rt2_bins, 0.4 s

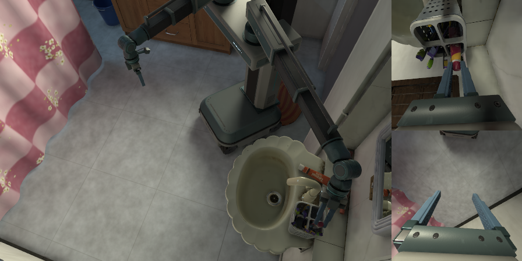R 656 16 1000, 0 0 -100, 0 100 0, 80. L 306 1035 1044, 44 39 -81, -66 75 -1, 18. Camera 730 1075 2167, -15 -47 -87, -90 43 -8

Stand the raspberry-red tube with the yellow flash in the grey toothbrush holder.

0 128 128 129 128 128 128 0 128 128 129 129 127 128 215
